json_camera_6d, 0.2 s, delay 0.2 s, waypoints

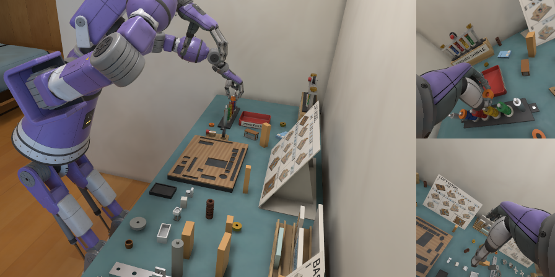R -14 -241 973, -5 88 47, 96 17 -21, 96, tips 15 -12 123, 21 106 124, 4 106 125, -13 107 122. L 124 -206 1694, -5 88 46, -100 -5 -3, 18, tips 14 -31 124, 24 -65 125, 5 -63 125, -11 -44 55. Base. Camera 1552, 6 -88 -47
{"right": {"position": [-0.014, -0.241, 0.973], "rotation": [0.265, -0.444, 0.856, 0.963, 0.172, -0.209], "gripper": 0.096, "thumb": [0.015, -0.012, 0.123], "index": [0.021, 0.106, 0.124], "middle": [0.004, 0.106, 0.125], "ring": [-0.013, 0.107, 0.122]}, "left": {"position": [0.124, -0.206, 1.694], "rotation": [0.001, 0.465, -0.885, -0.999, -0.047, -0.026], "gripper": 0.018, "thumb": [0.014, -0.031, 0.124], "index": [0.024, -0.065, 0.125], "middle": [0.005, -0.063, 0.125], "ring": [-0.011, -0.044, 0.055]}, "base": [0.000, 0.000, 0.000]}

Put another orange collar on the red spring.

{"right": {"position": [-0.015, -0.241, 0.974], "rotation": [0.266, -0.442, 0.856, 0.962, 0.173, -0.210], "gripper": 0.096, "thumb": [0.015, -0.012, 0.123], "index": [0.021, 0.106, 0.124], "middle": [0.004, 0.106, 0.125], "ring": [-0.013, 0.107, 0.122]}, "left": {"position": [0.126, -0.246, 1.773], "rotation": [0.004, 0.470, -0.882, -0.998, -0.047, -0.029], "gripper": 0.003, "thumb": [0.018, -0.054, 0.115], "index": [0.022, -0.051, 0.120], "middle": [0.006, -0.054, 0.121], "ring": [-0.010, -0.043, 0.056]}, "base": [0.000, 0.000, 0.000]}
